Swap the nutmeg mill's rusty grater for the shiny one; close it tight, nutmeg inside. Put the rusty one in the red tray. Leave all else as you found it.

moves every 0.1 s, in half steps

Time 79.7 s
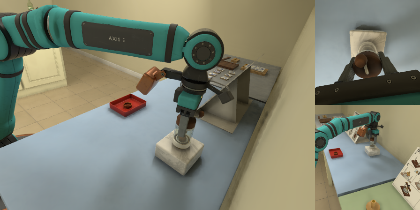C530 R528577349500600500459500409055

R496498502500540500500
R496498502500584500500
R496498500500620500500
R496498501500636500500
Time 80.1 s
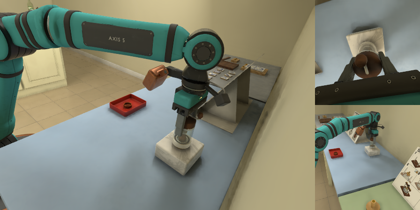C530 R528577349500600500430500428055

R497498500500644500500
R497498500500648500500
R497498501500650500500
R496498501500648500500
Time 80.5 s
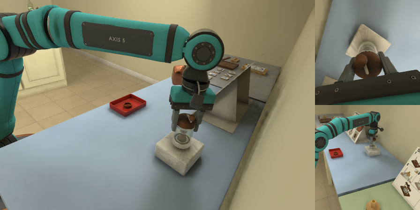C530 R528577349500600500400500501055

R496498500500644500500
R496498501500644500500
R496498502500644500500
R496498501500646500500
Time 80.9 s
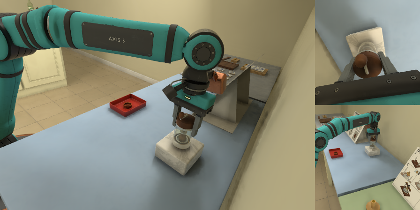C530 R528577349500600500431500573055

R496498502500648500500
R497498501500648500500
R497498501500646500500
R496498501500644500500
